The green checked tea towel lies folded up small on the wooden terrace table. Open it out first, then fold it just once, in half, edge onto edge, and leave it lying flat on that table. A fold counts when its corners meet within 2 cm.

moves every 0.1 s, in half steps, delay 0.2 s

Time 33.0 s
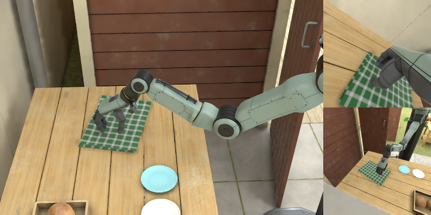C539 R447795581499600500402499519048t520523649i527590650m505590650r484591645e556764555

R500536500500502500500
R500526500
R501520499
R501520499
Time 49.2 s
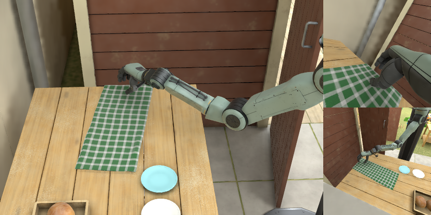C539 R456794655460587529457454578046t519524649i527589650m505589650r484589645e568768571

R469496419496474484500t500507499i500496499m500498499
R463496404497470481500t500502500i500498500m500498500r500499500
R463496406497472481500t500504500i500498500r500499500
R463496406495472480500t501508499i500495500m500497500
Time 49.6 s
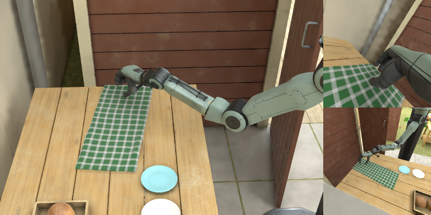C539 R452794643463590523445459573040t519527648i527586650m505588649r484587645e566768568

R464496405495470480500t500499500i501500500m500499500
R464496405497470481500i500502500
R466500404495470483500
R467502405495472483500
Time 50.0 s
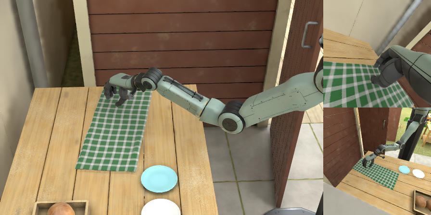C539 R445794625472595515427469561033t520532648i527583650m505585650r484587645e562766564

R468504407496474484500
R471508404496476487500
R473510403496476487500
R474512404496476487500
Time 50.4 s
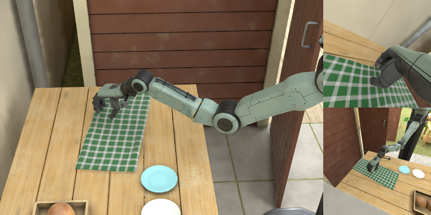C539 R438795601483598507411482542040t519527648i527586650m505586650r484587645e555761558

R474512404498478489500
R476516403498478489500
R476514403498478489500
R476514403496478490500
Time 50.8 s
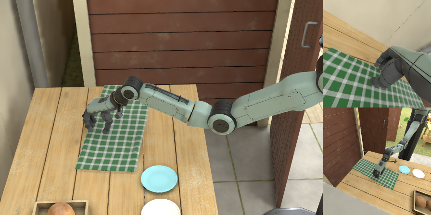C539 R433797582491600504405490528040t519527648i527586650m505586650r484587645e550758553

R478514409496478490500
R487508444
R495502483499496499500
hold
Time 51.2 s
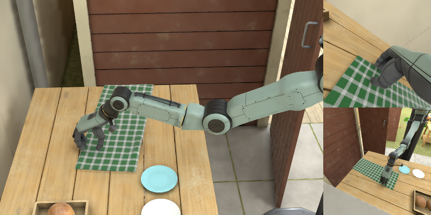C539 R428801560499600501401499512040t519527648i527586650m505586650r484587645e544751547

R500498503
hold
hold
R500516500
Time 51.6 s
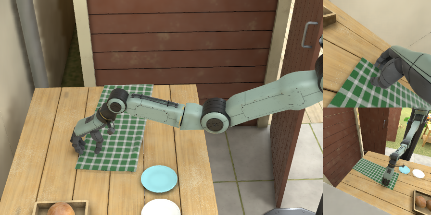C539 R428801558500600500400500510040t519527648i527586650m505586650r484587645e543749546

R501530501
R501528501
R499514499
R501508486
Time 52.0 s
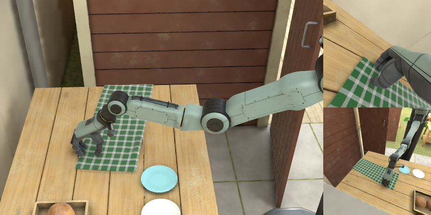C539 R428804558500600500400500510040t519527648i527586650m505586650r484587645e543750546

R500508473
R498508456500498497500
R497508440500496497500m500502500
R497508435m500502501
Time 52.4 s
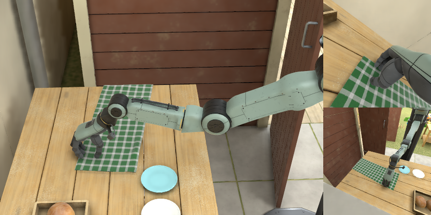C539 R427805555499600500401499510039t519527648i527585650m505585649r484587645e543750543

R498508436
R497508438499498499500
R498508436499496499500i501501501
R498508436t501499501
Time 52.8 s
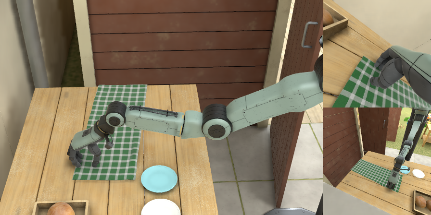C539 R426805543499600501400499509040t519527648i527586650m505586650r484587645e543751538

R497508440500498497500
R499510460
Ri500502500
Rt501498500
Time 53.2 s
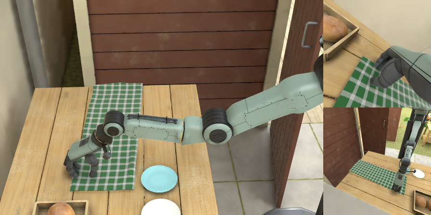C539 R425805530499600501400499507040t519527649i527585650m505586650r484587645e542750532

hold
R503508497
R503504497
R501500499
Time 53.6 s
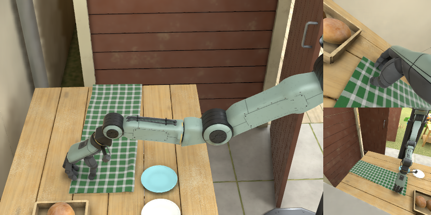C539 R425805529499600501400499507040t519527649i527586650m505586650r484587645e542750531

R501500499t500499499
hold
Rt500501500m500499500
hold
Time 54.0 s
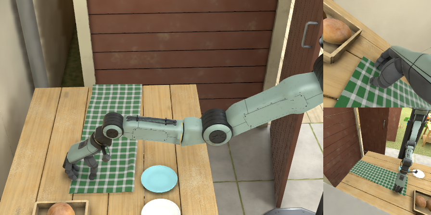C539 R425805529500600501400500507043t520525649i527587650m505587650r484587645e542750531

Ri500498500m500497500r500499500
Rt500504500i500494500m500494500r500496500
Rt500505500
Rt500505500i500494500m500494500r500496500
Rt500504500i500494500m500494500r500496500
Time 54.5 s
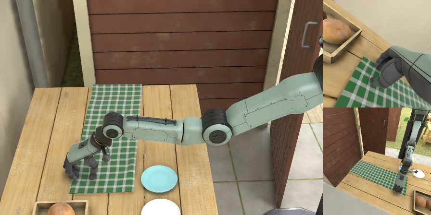C539 R425805529500600501400500507038t520527649i527584650m505584650r484585645e542750531

Rt499504500i500494500m500494500r500496500
Rt499504500i500494500m500494500r500496500
Rt500505500i500494500m500494500r500496500
Rt500504500i500494500m500494500r500496500
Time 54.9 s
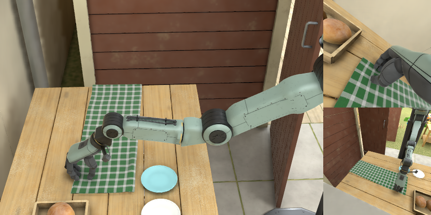C539 R426805529500600500400500507023t520533649i527576650m505576650r484579645e542749531

Rt500505500i500493500m500494500r500496500
Rt500505500i500493499m500494499r500496500
Rt500505500i500493499m500494499r500496500
Rt500505500i500494500m500494500r500496500
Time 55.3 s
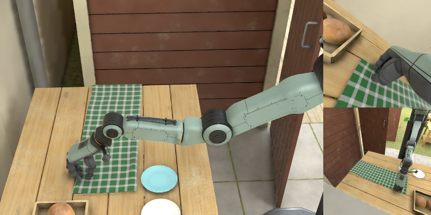C539 R425805529500600500400500507010t520539649i527568651m505569651r484574645e542749531

Rt500505500i500495500m500495500r500496500
Rt500505500i500494499m500495500r500496500
Rt500505500m500495500r500496500
Rt500506500r500496500
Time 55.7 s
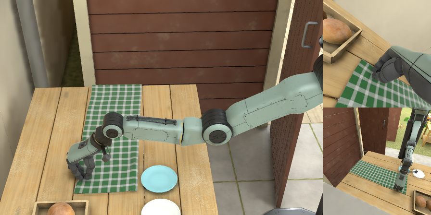C539 R426805529500600500400500507000t520544649i527562651m505562650r484570645e542749531

Rt500507499r500496500
Rt500507499r500495500
Rt501508497i500495498m500498498r500494500
Rt501511496i499493497m501497498
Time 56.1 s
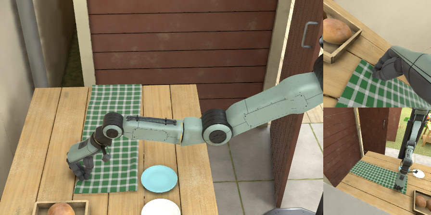C539 R426805529500600500400500507000t519547650i527560650m505558651r484564645e542749531

hold
Ri499494498
hold
hold
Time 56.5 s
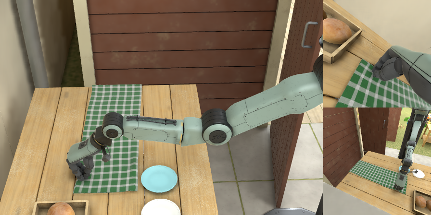C539 R426805529500600500400500507000t518549649i527560650m506557649r484559645e542749531

R520494498500494500500t502508498i500495498m500500499r500501501
R537490499500490500500t502497500i500507502m499508501r499510501
R530492500t501483500i501521501m499520501r500519501
Rt502480500i501525501m500531503r500523500
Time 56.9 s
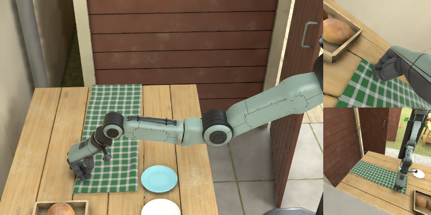C539 R427804528500600501400500505000t518549649i527560650m506558650r484559645e544752532

Rt500480500i500521499m500521500r501515499
Ri499512499m500511499r501510499
Ri499505499r500507500
hold
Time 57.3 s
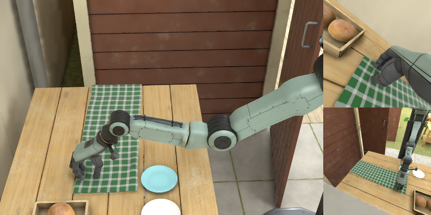C539 R431804528500600501400500502040t520527649i528585651m505587651r484583645e547756532

R500500500
hold
hold
hold
hold
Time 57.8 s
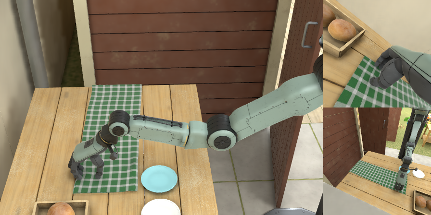C539 R431803528500600500400500502045t519524649i527588650m505589650r484589646e546756532

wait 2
R500508500
R499516501
R500512500
R500506500
R500506500500500500500
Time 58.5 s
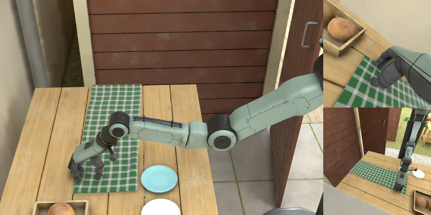C539 R431805528500600500400500502045t519524649i527588650m505588650r484589646e547756532

Ri500501500
Rm501501500
Rt500500499
Ri500502500
R500502500m500501500
hold
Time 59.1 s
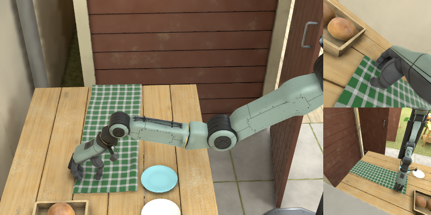C539 R431805528500600500400500502045t519524648i527588650m506588650r484589646e547756532

hold
R500500500i500500501m500499500r500498500
Rt500504500i500496500m500496500r500494500
Ri500495500
R500502500i500494500m500495500r500494500
Rt500503500i500495500m500495500r500494500
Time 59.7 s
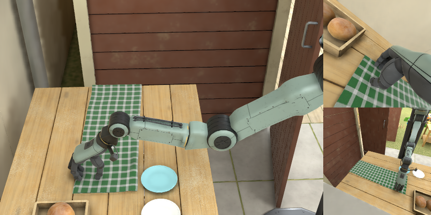C539 R430805528500600500400500502041t519526648i527587650m506586650r484585646e547756532

Ri500495500r500494500
Rt500503501i500494500m500495500r500494500
Rt500503500i500494500m500495500r500494500
Rt500504500i500494500m500495500r500494500
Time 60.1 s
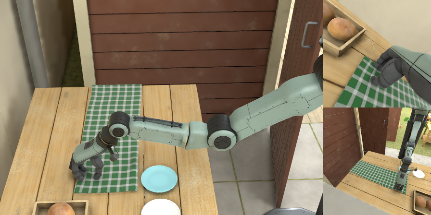C539 R430805528500600500400500502032t519529648i527581650m506581650r484577646e547756532

Rt500505500i500494500m500495500r500494500
Ri500494499m500495500r500494500
Rt500504500i500493499m500495500r500494500
Rt500505500i500494500m500495500r500494500
